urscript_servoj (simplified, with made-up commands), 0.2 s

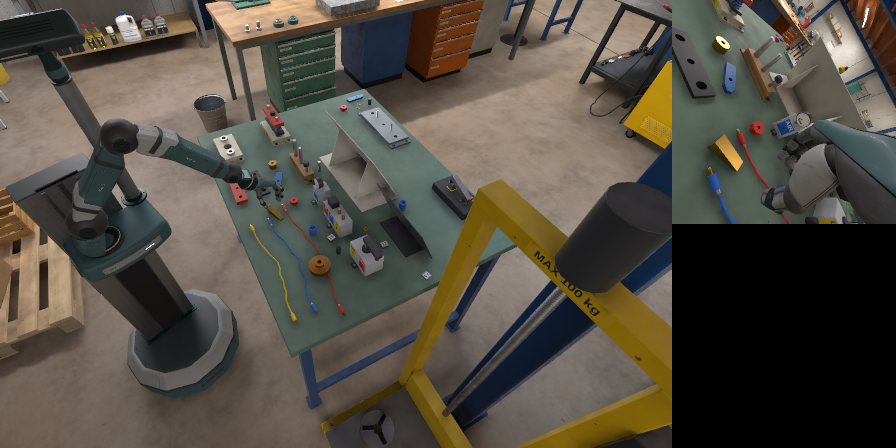R joints -70 33 106 2 -24, 269 559 142, 26 -1 -97, 2 100 0, 44, tips 15 17 125, 21 76 125, 4 76 125. Torso joints 719. Base. Camera 1162 24 1226, -45 45 -77, 71 70 0
servoj([-1.2133, 0.5700, 1.8479, 0.0360, -0.4239])
rq_move(137)
set_thumb([0.015, 0.017, 0.125])
set_index([0.021, 0.076, 0.125])
set_middle([0.004, 0.076, 0.125])
set_torso([0.719])
set_base([0.000, 0.000, 0.0000])

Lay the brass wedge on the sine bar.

servoj([-1.2807, 0.6560, 1.8479, -0.0575, -0.4284])
